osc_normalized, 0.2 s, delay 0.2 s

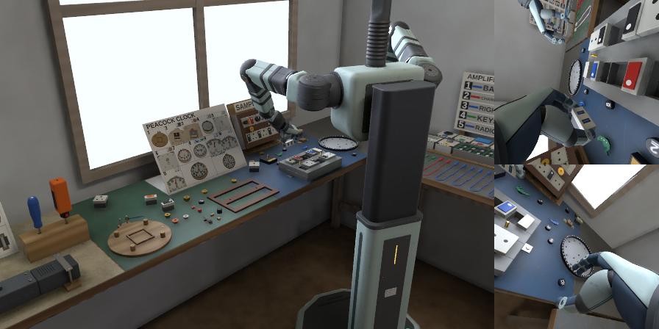R 439 -198 114, 0 1 -100, 100 1 0, 54, tips 13 6 104, 20 72 105, 6 73 105, -8 34 55. L 543 86 90, 44 -4 -90, -15 98 -12, 26, tips 12 -12 104, 13 -64 105, 5 -38 53, -8 -36 47. Base. Camera -1175 841 800, 87 -28 -40, -31 -95 -2

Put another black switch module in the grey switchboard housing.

[0.000, -0.002, 0.000, 0.000, 0.000, 0.000, -0.33, 0.000, 0.000, 0.000, 0.000, 0.000, 0.000, 0.000, 0.000, 0.000, 0.000, 0.000, 0.000, -0.085, 0.064, 0.073, -0.100, 0.155, 0.037, 0.72, 0.000, 0.000, 0.000, 0.000, 0.000, 0.000, 0.000, 0.000, 0.000, 0.000, 0.000, 0.000, 0.000, 0.000, 0.000]
